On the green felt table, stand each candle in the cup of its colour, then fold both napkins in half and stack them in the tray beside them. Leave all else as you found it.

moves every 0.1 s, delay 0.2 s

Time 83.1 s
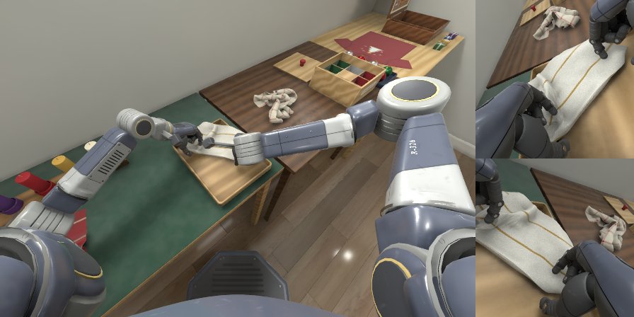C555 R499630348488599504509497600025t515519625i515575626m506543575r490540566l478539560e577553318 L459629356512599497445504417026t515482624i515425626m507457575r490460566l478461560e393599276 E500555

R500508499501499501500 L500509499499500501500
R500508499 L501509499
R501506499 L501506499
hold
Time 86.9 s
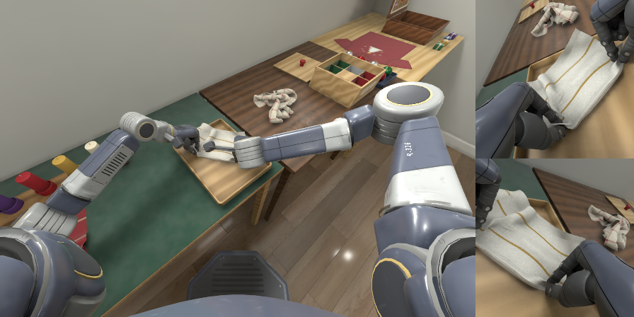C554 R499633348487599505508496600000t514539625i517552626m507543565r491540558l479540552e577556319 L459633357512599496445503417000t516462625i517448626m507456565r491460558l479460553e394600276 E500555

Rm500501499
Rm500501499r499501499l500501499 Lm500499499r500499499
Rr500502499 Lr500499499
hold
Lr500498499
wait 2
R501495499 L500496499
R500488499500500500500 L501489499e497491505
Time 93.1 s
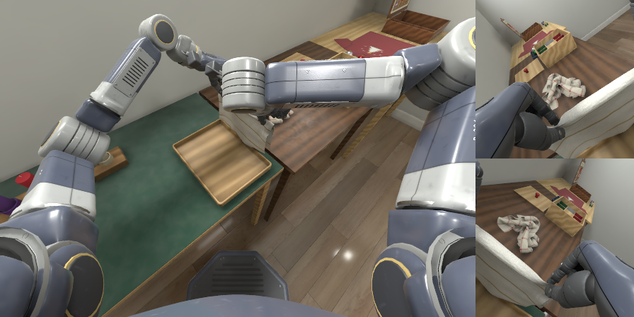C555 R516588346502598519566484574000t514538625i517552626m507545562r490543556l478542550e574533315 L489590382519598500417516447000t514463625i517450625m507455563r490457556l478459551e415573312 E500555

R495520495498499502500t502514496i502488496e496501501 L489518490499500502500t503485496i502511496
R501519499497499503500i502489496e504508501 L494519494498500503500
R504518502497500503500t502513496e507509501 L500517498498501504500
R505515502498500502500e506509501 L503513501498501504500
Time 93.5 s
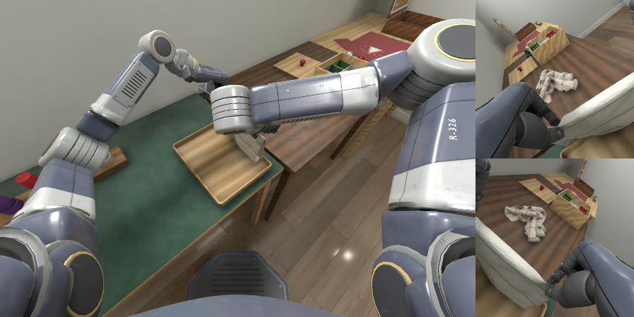C555 R514596343500599516566488574000t514538625i517552626m507545562r490543556l478542550e572534317 L485597379517599499416514447000t512463626i517450625m507455563r490457556l478459551e412578309 E500555

R503508501t502515496i502488496 L503507501
hold
hold
hold
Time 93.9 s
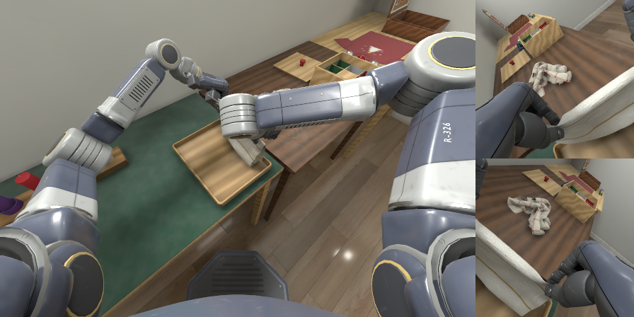C555 R515602344498599514566491575000t514538626i517551626m507545562r490543556l478542550e573537316 L485602379513599496415509447000t512463626i517450625m507455563r490457556l478459551e413578310 E500555

hold
hold
hold
hold
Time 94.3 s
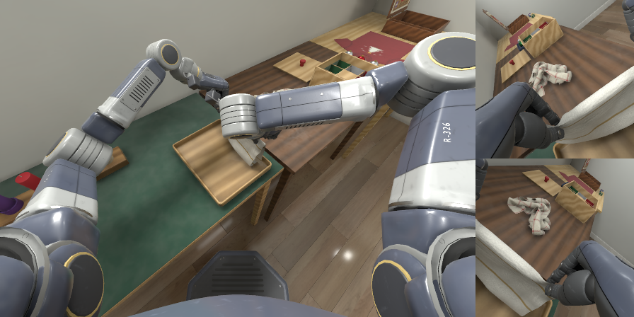C555 R515602344498599514566491575000t514539626i517552626m507545562r490543556l478542550e573537317 L485602379513599497415509447000t512463626i517450625m507455563r490457556l478459551e413578310 E500555

hold
hold
hold
hold
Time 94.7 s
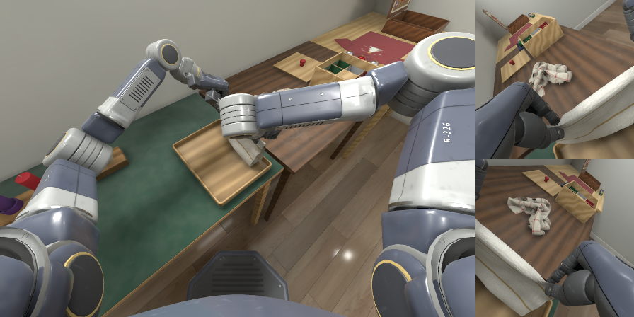C555 R515602344498599514566491575000t514539626i517552626m507545562r490543556l478542550e573537317 L485602379513599497415509447000t512463626i517450625m507455563r490457556l478459551e413578310 E500555

R495505495 L495504495
R490510491 L489510490499500500500
R485515487 L484516487
R482519485e476503506 L482520485
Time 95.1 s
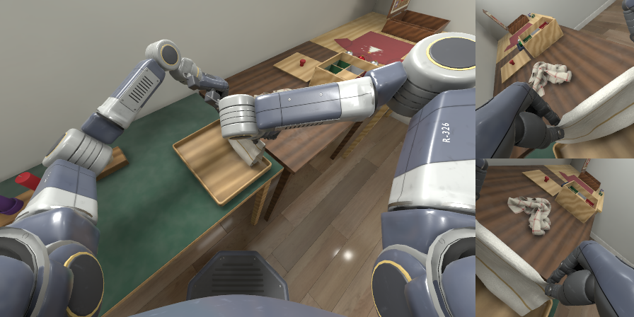C555 R512604343498599514566491575000t514539626i517552626m507545562r490543556l478542550e571538318 L483604377513599496415509447000t512463626i517450625m507455563r490457556l478459551e411580308 E500555

R481523485499499501500e474499505 L481523483499499501500e484515482
R482523485498498501500t502515495i502486495e478508505 L481524483
R483524485t502514495i502487495e480515506 L482524484499499502500
R484525486499499501500e481517505 L483524485
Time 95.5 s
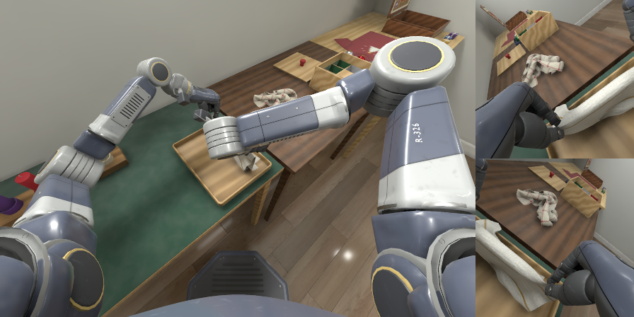C555 R506613337497599513565492576000t514539626i517552626m507545562r490543556l478542550e560541320 L476613371512599495416508446000t512463626i517450625m507455563r490457556l478459551e404587300 E500555

R485523487498498502500e483517503 L484522486499499502500
R486520488498498502500e486514502 L486519486498499502500
R488517488498499502500 L487516487498500502500
R489515489498499502500 L488514488498500503500
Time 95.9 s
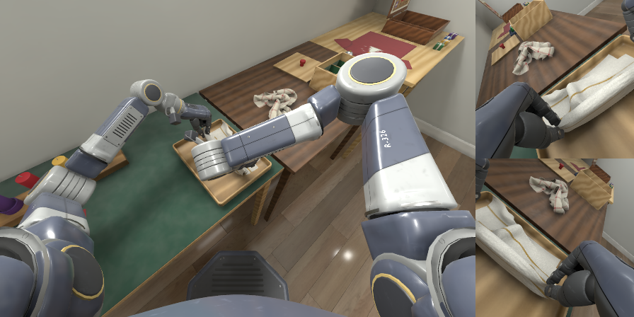C555 R497624331495599510563496577000t514538626i517551625m507545562r490543556l478542550e552548322 L467624364510599493417504445000t512463626i517450625m507455563r490457556l478459551e400593292 E500555

R490512491498499502500 L489512490498499503500
R492510492498499502500 L492510491
R496505495 L496506494500500501500
L499501498500500501500
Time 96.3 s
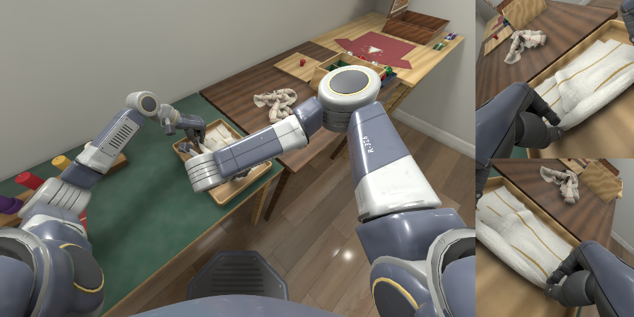C555 R493630327492599506562500578000t514538626i518551625m507545562r490543556l478542550e548552322 L462630360506599491417500444000t512463626i517450625m507455563r490457556l478459551e398596287 E500555

hold
R501500499
L501499499
hold
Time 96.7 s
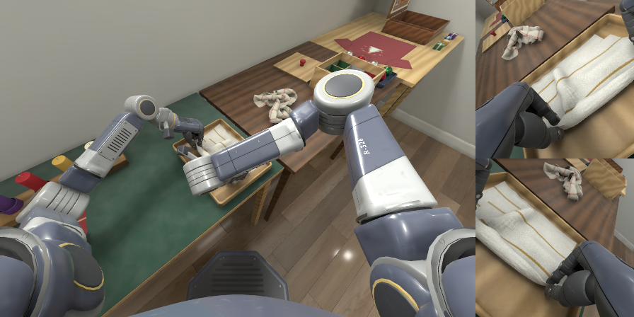C555 R492630326492599506562500578000t514538626i518551625m507545562r490543556l478542550e548553322 L462630360506599491417500444000t512463626i517450625m507455563r490457556l478459551e398596287 E500555

R501499499t502512497i501491497m500500501l500500501 Lt503488496i501508497m500500501r500501501l500500501
R500498499t501500499i499504500m500499505r500498503 L500498499t503500498i500495500m500501505r500502503l500500503
R500497498t501485499i498520501m500501507r500499505l501498505 L500497498t503514499i498479502m500501509r500501505l501502507
R500497498t501480499i498524501m500499509r500498506l501497508 L500496498t502518499i498479500m500499508r500502506l500502504
R500495498i498523499m500499507 L500495498t501517500i498479499m500500506r500501504l500501502
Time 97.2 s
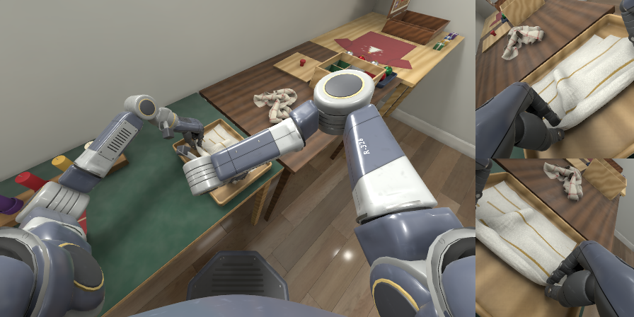C555 R492630326492599506562500578006t515531625i516561627m507545568r490541560l479540554e548553322 L461630359506599491417500444006t515469625i516440627m507456569r490458560l479460555e398596287 E500555

R500493498i499510498r500500502 L499492498l500500502
R499486496r500500502 L496484496t500503500m500501502r500500502
R497476494r500500502l500500501e498486499 L491474493e491488499
R495468493501497499500i500499500r500500502e496480498 L486467491502497500500r500500502l500500502e487488493
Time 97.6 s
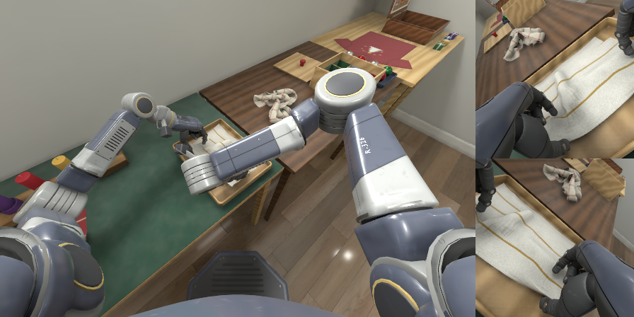C555 R491625325492599506562500579027t515518625i515576625m507543574r490541564l479539559e548551322 L460624358506599491417500444027t515482625i515424626m507456574r490459564l478460558e397595286 E500555

R494465492501493497500r500500502e494476496 L483465488504493499500r500500502e484492485
R494466492501490495500e492467493 L481467486505490499500
R494468494501490495500e494467492 L481470485505489500500
R496473495501491496500e496477493 L483475487504491500500
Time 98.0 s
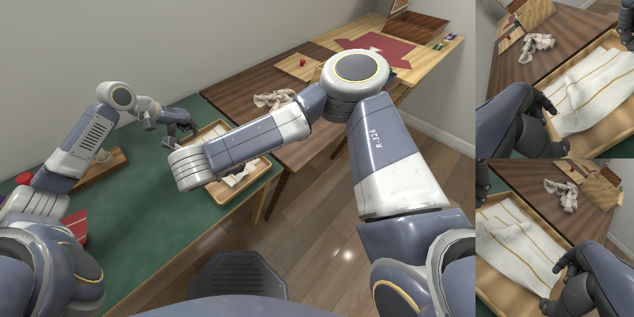C555 R489610322496600507553496585027t515518625i515575625m507543574r490541566l479539560e546540320 L452610354507600498424505435027t515482625i515424626m507456574r490459566l478460559e390591281 E500555

R498481496501493497500 L488482490503494500500
R499490498500496498500 L494489495502496500500
R501496499500499499500
L500499499
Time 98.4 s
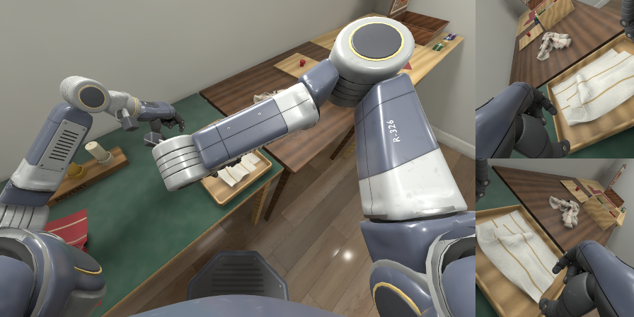C554 R488604321500600508545493589027t515518625i515575625m507543574r490541566l479539560e545533318 L447603351507600503430508429027t515482625i515424626m507456574r490459566l478460560e387590275 E500555

hold
hold
R505505503500501500500 L508504504499501500500
R510512507500503501500 L517510510499502500500
R517520513500505502500 L526518516498503500500
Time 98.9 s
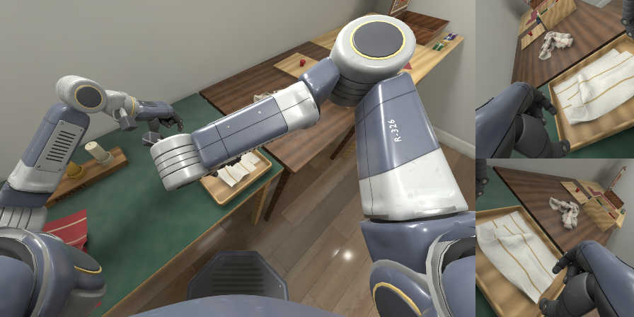C554 R488604321500600508545493589027t515518625i515575625m507543574r490541566l479539560e545533319 L447604351507600503430507429027t515482625i515424626m507456574r490459566l478460560e387590276 E500555

R521526517500506503500 L532523521498504500500
R522529518500507503500t500501500e519513504 L534526522498504500500
R521530517500509503500e515514503 L532527521498505501500
R518530514499510504500e513518503 L529528519497506501500
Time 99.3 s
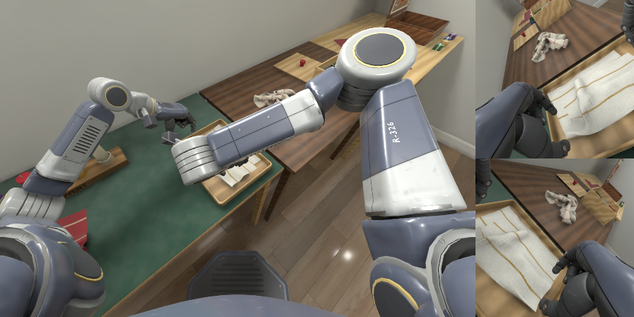C555 R496615329497600507554495584026t515518625i515575625m507543574r490541566l479539560e552539320 L461614360508600498426505433027t515482625i515424626m507456574r490459566l478460560e394592286 E500555

R514529510499511504500e510519503 L525529516497506500500
R508523506500509503500 L516526510497506500500
R503516502500506502500 L507520504498505500500
R501507499 L502510500499503500500
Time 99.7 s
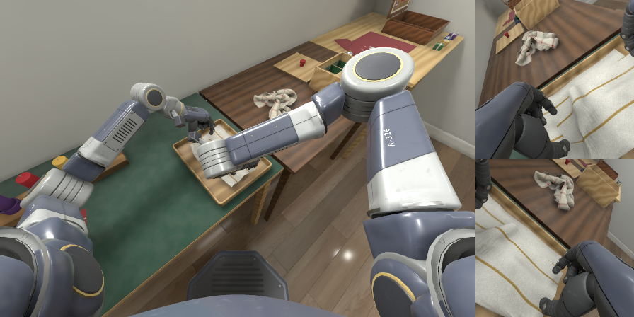C555 R502627334493600507566499575026t515518625i515575625m507543574r490541566l479539560e556546321 L471626367506599492420500440027t515482625i515424626m507456574r490459566l478460560e403593295 E500555

L501503499
hold
hold
R500505499 L500503500
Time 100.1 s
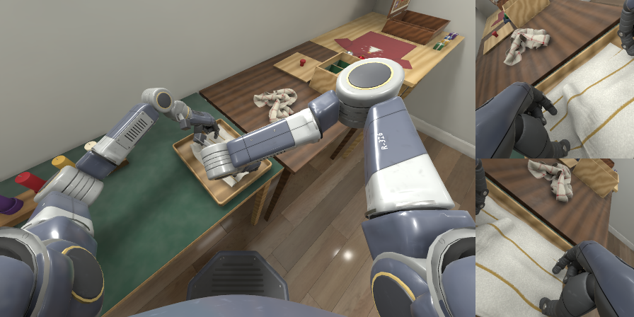C555 R502629334492599507568500574026t515518625i515575625m507543574r490541566l479539560e556548322 L471630367506599491418500443027t515482625i515424626m507456574r490459566l478460560e404593296 E500555

R500509499 L499508500501499500500
R500508500 L499508500
R500505500 L500505499e500500499
R501503499 Le499498500
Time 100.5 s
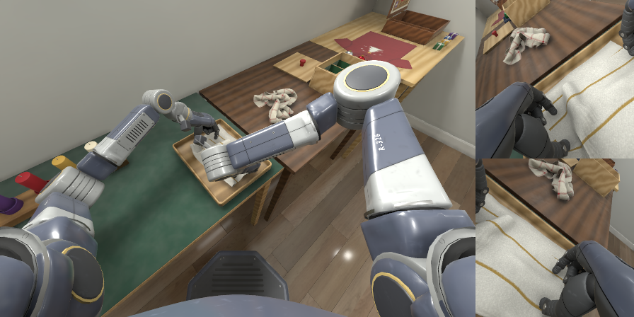C555 R502632334493599507567500574026t515518625i515575625m507543574r490541566l479539560e556550322 L471632368506599492419500442027t515482625i515424626m507456574r490459566l478460560e404595295 E500555

L501501499
Li500501500
Lt501500500
Rt500504500i500496500 Lt501495500i500505500
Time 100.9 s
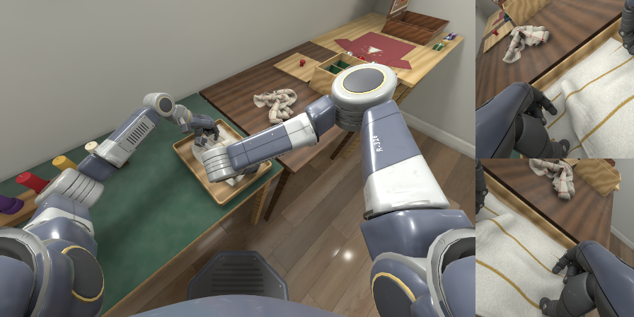C554 R502633334492599507567500574026t515518625i515575625m507543574r490541566l479539560e556550322 L471633368506599492419500442027t514482625i515425626m507456574r490459566l478460560e404595295 E500555

Rt500505500 Li500506500
Ri500495500 L500501499i500506500
Rt500505500i500495500 Lt500495500i500506500
Rt500505500i500495500 Lt500495500i500506500
Rt500505500i500495500 Lt500495500i500507500
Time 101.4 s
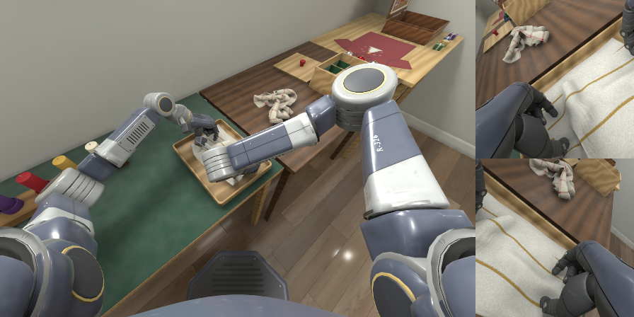C554 R502633334492599507567500574021t515521625i515571625m507543574r490541566l479539560e556550322 L471633368506599492419500442020t515478625i515430626m507456574r490459566l478460560e404595295 E500555

Rt500506500i500495500 Lt500494500i501507500
Rt499506500i500495500 Lt500494500i501507500
Rt499506500i500495500 Lt500494499i501508499
Rt499507499i500494500 Lt500494499i501508499
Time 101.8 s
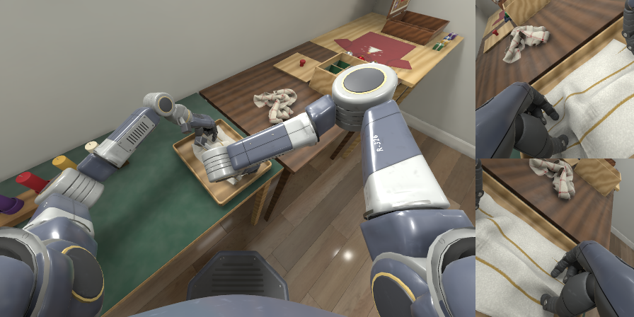C554 R502633334492599507567500574015t516525625i515566626m507543574r490541566l479539560e556550322 L471633368506599492419500442012t515474625i515436626m507456574r490459566l478460560e404595295 E500555

R501503499500501500500t500507499i501494500 Lt500494500i501507500
Rt500507500i501494500 Li501505500
Rt500505500i501493500 Lt500496500i501506499
Rt500505500i501493500 Lt500494500i501507499
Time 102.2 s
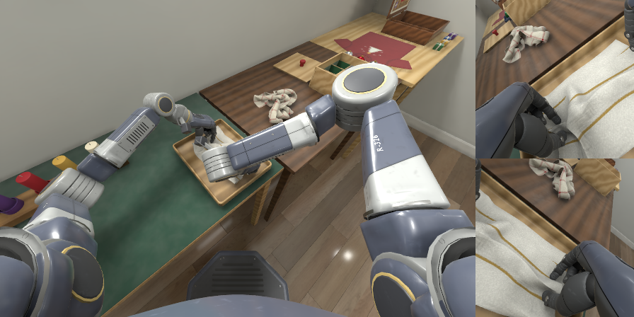C554 R502633335492599508568500573005t515532625i516560626m507544574r490541566l479539560e556550322 L471633368506599492419500442002t515467625i516445626m507456574r490459566l478460560e404595295 E500555

Rt500507499i501492499 Lt500493499
Ri501492498 Lt499493499
Rt499507499i500497499 Lt499492499i500504499
Rt500509498i501489497l500500499 Lt500493498
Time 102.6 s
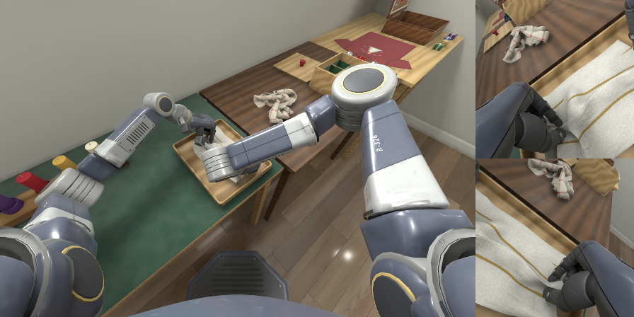C554 R502633335492599508568500573000t515535625i516555627m507543574r490541566l479539560e556550322 L471633368506599492419500442000t515464625i517448626m507456574r490459566l478460560e404595295 E500555

Rt501516494i503482493m500500497r500500497l501500498 Lt501485495i502513495m500500498r500500498l501500498
Rt503522491i505475490l501500497 Lt502478491i504521491m500500497r500500497
Rm500500497r500500497 Lt502476491i504522490m500500497l501500497
Rm500500497r500500497l501501497 Lm500500497r500500497
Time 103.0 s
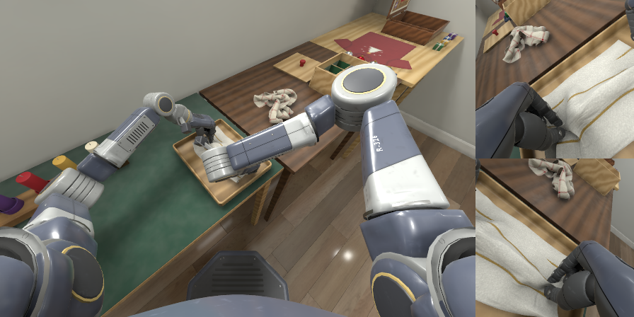C554 R502633334492599507568500573000t515537625i516552626m507544572r490541564l479539558e556550322 L471633368506599492419500442000t515463625i517449626m507456573r490459565l479460559e404595295 E500555

Rt502521492m500500497r500500497 Lm500500497r500500497l501500498
Rm500500497r500500497l500500498 Lm500500497l500500498
Rm500500497r500500497l500500498 Lm500500497r500500497l500500498
Rm500500497l500500498 Lm500500497l500500498
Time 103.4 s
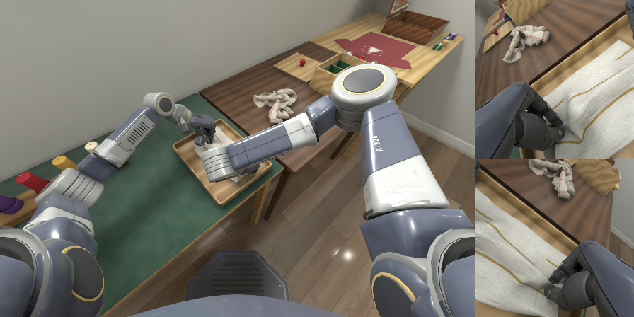C554 R502633334492599507568500573000t515537624i517551625m507544568r490540561l480540555e556550322 L471633368506599492419500442000t515462625i517449626m507456569r490459561l479460556e404595295 E500555

Rm500500497r500501497l500501498 Lm500500497r500499497l500499498
Rm500500497 Lm500500497l500499498
Rm500501498l500501499 Ll500499498
Rr499501499l500501499 Lm500499498r499499498
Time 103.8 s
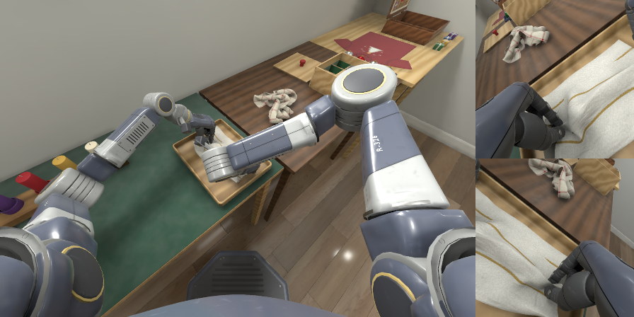C554 R502633334492599507568500573000t515537624i517551625m507544564r491541557l479540552e556550322 L471633368506599492419500442000t515462625i517449626m507456565r491459558l479459553e404595295 E500555

Rm500501499 Ll500499499
Rr499501499l500501499 Lr499499499
Rr500501499 Lr500499499
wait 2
R501497499500500500500r500501500 L501496499
R500491499 L500490499501500500500
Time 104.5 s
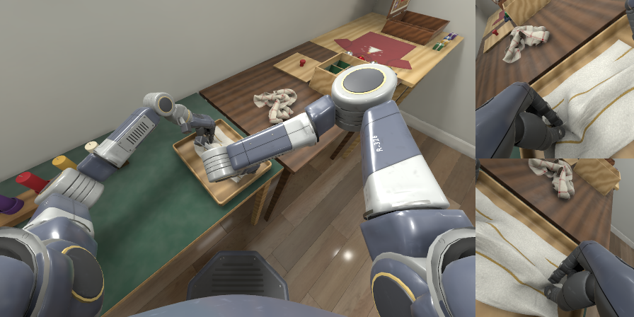C554 R502633334492599507568500573000t515537624i517551625m507545563r490543556l478542551e556550322 L471633368506599492419500442000t515462625i517449626m507455563r490457556l478458551e404595295 E500555

R500488500e500491499 L500487499
R501489499 L500489499
L501493499
R501498499
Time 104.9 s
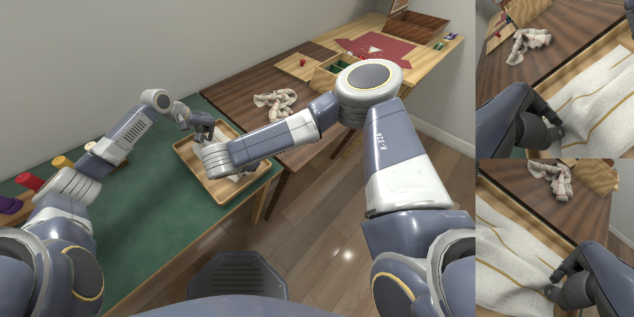C555 R502629334492599507568500573000t515537624i517551625m507545563r490543556l478542551e556547322 L471629368506600493419501442000t515462625i517449626m507455563r490457556l478458551e403593295 E500555

hold
hold
R500497501502500499500 L500498502501500498500
R501494503505500496500 L500495506503500495500
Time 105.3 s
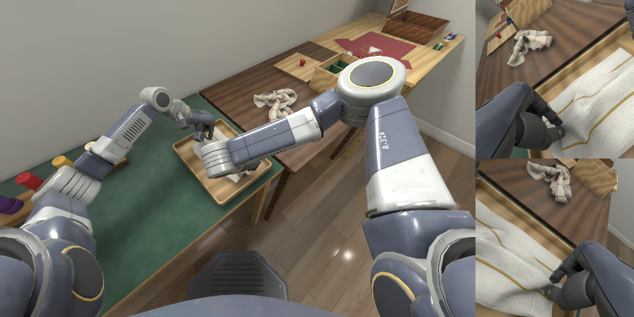C555 R502628334492599507568500573000t515537624i517551626m507545563r490543556l478542551e557547322 L471628368506600493419501442000t515462625i517449626m507455563r490457556l478458551e403593295 E500555

R503492506508501493500 L501493512506501491500
R505490508509502491500 L502493516507501489500
R506492510508501492500 L503495517506501491500
R508496511507501494500 L505498517504500494500
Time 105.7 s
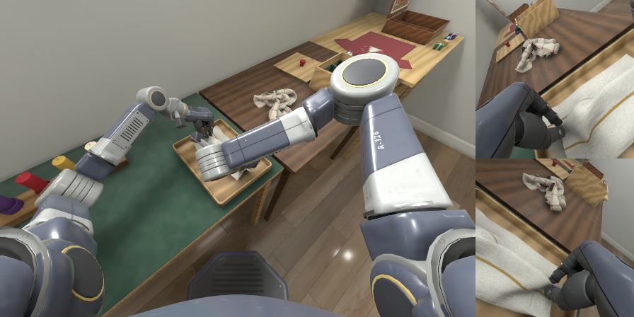C555 R503625337502598517568486572000t515537625i517551625m507545563r490543556l478542551e551545322 L471626373518598500419515443000t515462625i517449626m507455563r490457556l478458551e405596294 E500555

R510503511 L508503517503500496500
R509509510501500499500e502501500 L509507516
R504512505498500502500 L504510509499500502500
R498513499496499504500 L499511502497500505500
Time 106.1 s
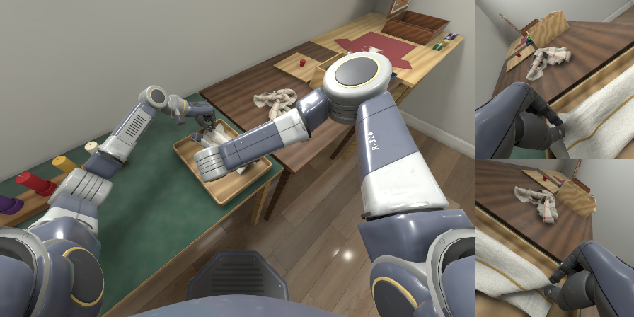C555 R507627343507597523568478570000t515537625i517551625m507545563r490543556l478542551e550545321 L474627382524597503420522444000t515462625i517449626m507455563r490457556l478458551e409596297 E500555

R497512496495499505500 L497510497496500506500e501491507
R498509495496499504500 L496508496497500506500
R499505497498500502500 L498505497
R500502498499500501500 L500502498499501501500
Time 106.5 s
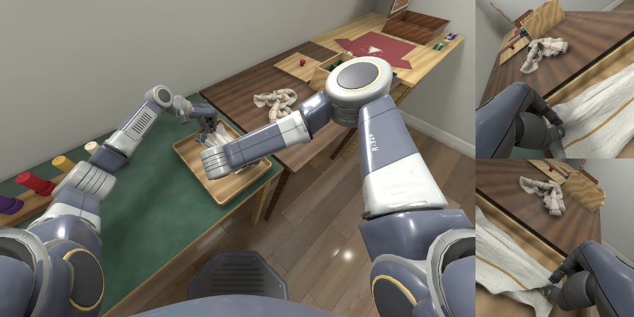C555 R505632342501599517568487572000t515537625i517551625m507545563r490543556l478542551e553548322 L473632381516599499418513444000t515462625i517449626m507455563r490457556l478458551e410594300 E500555

L500500499
hold
Ri504480491 Lt502478491
Rt502512495i502490495m500499503r500499502l500499501 Lt502487495i502511495m500500502r500501502l500500501
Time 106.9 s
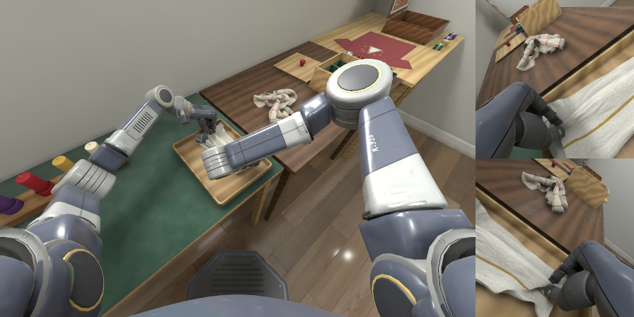C555 R505632342500599516568488572000t515537625i517551625m507545563r490543556l478542551e553548322 L473632381516599498418512444000t515462625i517449626m507455563r490457556l478458551e410594300 E500555

R501499499t500495499i499509500m500499506r500499504l501498506 L500498499t501506499i499491500m500501506r500501504l501502505
R501498499t500483500i498522500m500498508r500496507l501498505 L500497499t500518499i497478500m500503509r500502508
R500497499t500480501i498523500m500500505r500498507l501499507 L501497499t500521500i497475500m499501509r500501505l501502506
R500496499i499517500r500499505 L501496499i498482500l500501504
R500495499t500494500m500500502r500501503l500500502 L501494499t500506500i500494500r500500502
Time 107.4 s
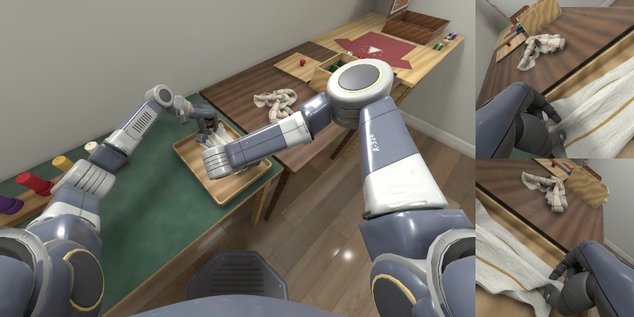C555 R505631342500599516568488572017t515524624i515569626m507543570r490540563l479539557e553548322 L473631381516599498418512444017t515476624i515430626m507458572r490459562l479461556e410593300 E500555

R501494499i500501500m500500504r500500502l500500501 L500492499r500500502l500500502
R500492499 L499487497i500501500r500500502
R498482496 L495476493501499501500r500500502
R495472493500499500500e499483497 L489466488501498502500
